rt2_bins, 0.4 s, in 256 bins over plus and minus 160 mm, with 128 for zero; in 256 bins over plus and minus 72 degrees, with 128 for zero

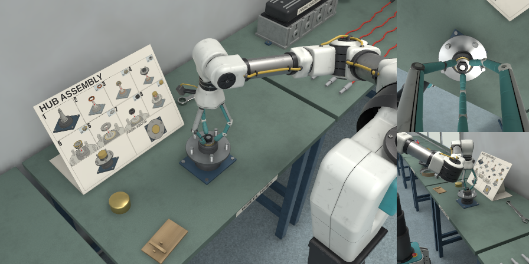R 513 -130 119, 0 0 -100, 10 -100 0, 33, tips 0 -23 199, 20 12 199, -20 11 200. Base. Camera -103 490 1043, 51 -48 -72, -68 -73 0

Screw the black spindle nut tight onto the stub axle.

0 128 128 128 128 128 216 206 128 128 128 128 128 128 128 128 128 128 128 128
